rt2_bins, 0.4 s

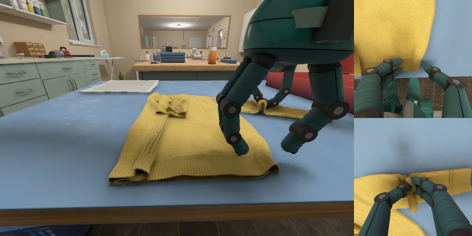R 542 -233 18, 1 -2 -100, -62 -78 1, 0, tips 0 -9 145, 12 4 147, -12 4 146. L 332 -106 38, 0 3 -100, -8 -100 -3, 44, tips 0 31 145, 12 -30 147, -12 -30 147. Base. Head 0 24. Camera 186 0 131, 91 0 -41, 0 -100 0

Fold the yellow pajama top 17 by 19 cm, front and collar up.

0 128 128 128 128 128 128 255 128 128 128 128 128 128 128 128 128 128 125 133 128 128 128 165 128 128 128 128 128 128 128 128 128 128 128 128 128 128
